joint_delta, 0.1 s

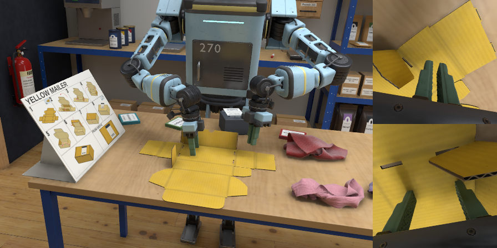R joints 67 20 -75 87 58 -80 -27, 452 -52 16, 0 15 -99, -100 3 0, 60. L joints 79 40 -86 106 62 -77 18, 439 160 67, 10 -6 -99, 76 65 4, 8. Torso joints 485. Base. Camera 1558 99 571, -91 -15 -38, -18 98 3

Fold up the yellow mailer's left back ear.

R494498497487498510493501 L500457534378531474620492 B500500500
